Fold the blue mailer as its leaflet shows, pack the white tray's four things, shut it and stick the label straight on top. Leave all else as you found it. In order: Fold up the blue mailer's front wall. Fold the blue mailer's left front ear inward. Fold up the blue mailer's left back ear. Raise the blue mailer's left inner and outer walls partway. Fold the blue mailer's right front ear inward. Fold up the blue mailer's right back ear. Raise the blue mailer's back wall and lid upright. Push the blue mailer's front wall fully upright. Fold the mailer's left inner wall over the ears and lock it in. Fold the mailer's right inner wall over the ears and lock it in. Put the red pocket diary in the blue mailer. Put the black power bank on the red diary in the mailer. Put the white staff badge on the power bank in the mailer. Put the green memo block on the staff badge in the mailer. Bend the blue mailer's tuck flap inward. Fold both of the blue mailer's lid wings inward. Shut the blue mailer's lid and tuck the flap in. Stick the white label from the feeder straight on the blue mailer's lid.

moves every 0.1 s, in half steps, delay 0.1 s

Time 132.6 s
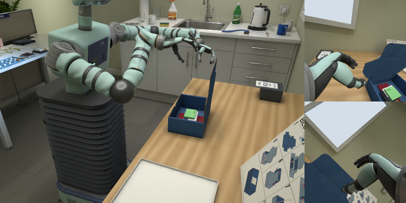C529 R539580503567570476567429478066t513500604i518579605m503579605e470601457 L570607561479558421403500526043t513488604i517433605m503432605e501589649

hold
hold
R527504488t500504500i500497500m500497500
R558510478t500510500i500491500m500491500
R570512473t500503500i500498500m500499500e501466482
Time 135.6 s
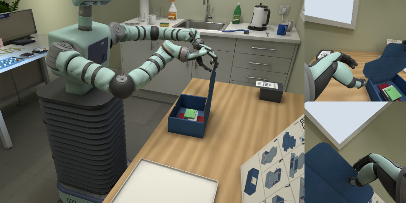C529 R564591494567571478567430477017t513523605i518552605m503553605e471594454 L571607560479558421403499526043t513488604i517433605m503432605e501590649

Rt500504500i500495500m500495500
Rt500505500i500494500m500495500
Rt500505500i500494500m500495500
Rt499503500i500498500m500495500
Ri500497499m500499500
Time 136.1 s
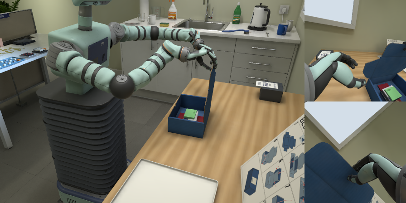C529 R564591494567571478567430477007t513527605i518548606m503545606e471594454 L571607560479558421403499526043t513488604i517433605m503432605e501590649

Rt500508497i499493497m500499498
Rt501514495i499489496m500497498
Rt502517493i499488495m500496497
Rt502516494
Rm501496498
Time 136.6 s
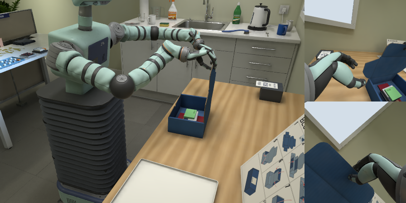C529 R564591494567571478567430477002t513529604i517545605m503544604e471594454 L571607560479558421403499526043t513488604i517433605m503432605e501590649

hold
hold
R484500503495500486500
R469504508492500473500
R463508509490500469500
